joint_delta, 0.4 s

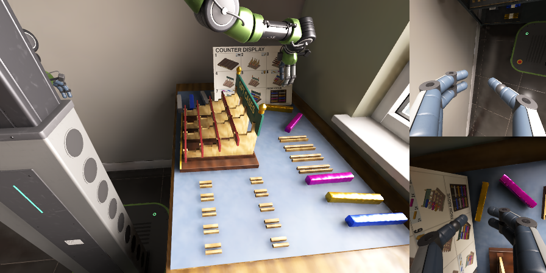R joints 74 37 46 46 -67 90, 338 -826 178, 11 -16 -98, -99 0 -11, 36, tips 0 -27 145, 12 26 146, -12 26 146. L joints -15 -28 119 10 -104 14, 303 140 135, 42 -11 -90, -91 -2 -42, 36, tips 0 27 146, 12 -26 147, -12 -26 147. Torso joints 844. Base. Camera -455 -383 523, 77 -7 -64, -9 -100 1

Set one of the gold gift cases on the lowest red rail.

R488461547489622612499t500500500i500500500m500500500 L500500500500500500501t500500500i500500500m500500500 B500500500
